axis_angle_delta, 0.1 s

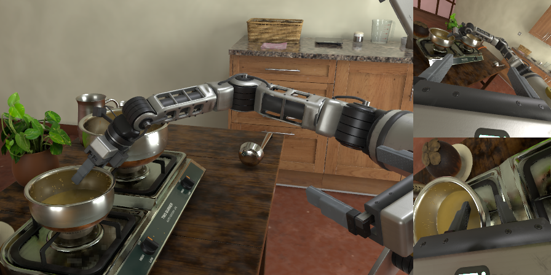R 581 -559 154, 56 -35 -75, -73 -64 -25, 50. L 407 57 374, -7 -100 -7, -96 5 26, 110. Camera 818 375 614, -49 -79 -36, -85 52 1

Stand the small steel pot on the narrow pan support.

right position: -0.1 -0.1 -0.1; rotation: 0.69 -0.65 0.33 0.3
left position: 0.0 0.0 0.0
